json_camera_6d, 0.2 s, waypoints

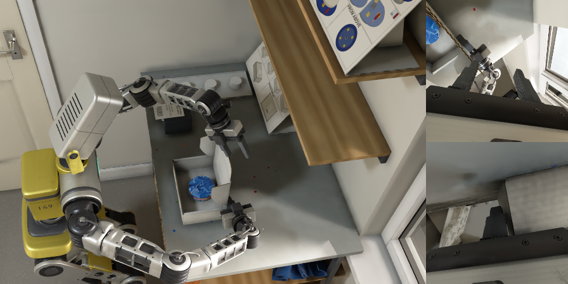R 56 208 1854, -30 -47 83, -95 22 -22, 0. L 77 35 1644, 42 72 55, 78 3 -63, 66. Base. Camera 2433, 4 -61 -79
{"right": {"position": [0.056, 0.208, 1.854], "rotation": [0.081, 0.852, 0.517, -0.950, 0.223, -0.218], "gripper": 0.000}, "left": {"position": [0.077, 0.035, 1.644], "rotation": [0.470, -0.691, 0.549, 0.775, 0.026, -0.631], "gripper": 0.066}, "base": [0.000, 0.000, 0.000]}

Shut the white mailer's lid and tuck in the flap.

{"right": {"position": [0.055, 0.208, 1.854], "rotation": [0.082, 0.852, 0.516, -0.950, 0.224, -0.218], "gripper": 0.000}, "left": {"position": [0.077, 0.035, 1.644], "rotation": [0.470, -0.691, 0.549, 0.775, 0.026, -0.631], "gripper": 0.066}, "base": [0.000, 0.000, 0.000]}
